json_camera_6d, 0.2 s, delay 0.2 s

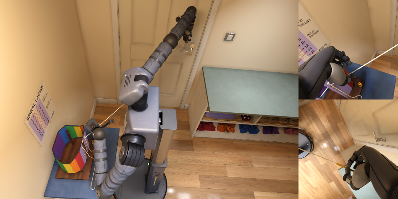R 286 -418 1610, 24 95 21, -31 -13 94, 0, tips 18 37 107, 19 52 108, 6 44 68, -10 42 60, -22 40 54. L -350 176 1450, -2 31 95, 68 70 -21, 26, tips 15 -26 125, 21 -67 125, 4 -67 125, -13 -68 122, -28 -70 109. Base. Camera 1600, 7 -61 -79
{"right": {"position": [0.286, -0.418, 1.610], "rotation": [-0.921, 0.290, -0.259, -0.306, -0.132, 0.943], "gripper": 0.000, "thumb": [0.018, 0.037, 0.107], "index": [0.019, 0.052, 0.108], "middle": [0.006, 0.044, 0.068], "ring": [-0.010, 0.042, 0.060], "little": [-0.022, 0.040, 0.054]}, "left": {"position": [-0.350, 0.176, 1.450], "rotation": [0.729, -0.644, 0.232, 0.684, 0.698, -0.213], "gripper": 0.026, "thumb": [0.015, -0.026, 0.125], "index": [0.021, -0.067, 0.125], "middle": [0.004, -0.067, 0.125], "ring": [-0.013, -0.068, 0.122], "little": [-0.028, -0.070, 0.109]}, "base": [0.000, 0.000, 0.000]}

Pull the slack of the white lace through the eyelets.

{"right": {"position": [0.286, -0.418, 1.610], "rotation": [-0.921, 0.290, -0.259, -0.307, -0.132, 0.943], "gripper": 0.000, "thumb": [0.018, 0.040, 0.106], "index": [0.019, 0.049, 0.106], "middle": [0.006, 0.044, 0.068], "ring": [-0.010, 0.042, 0.059], "little": [-0.021, 0.040, 0.054]}, "left": {"position": [-0.350, 0.185, 1.480], "rotation": [0.728, -0.646, 0.228, 0.685, 0.697, -0.213], "gripper": 0.026, "thumb": [0.015, -0.026, 0.125], "index": [0.021, -0.067, 0.126], "middle": [0.004, -0.067, 0.125], "ring": [-0.013, -0.068, 0.122], "little": [-0.028, -0.071, 0.109]}, "base": [0.000, 0.000, 0.000]}
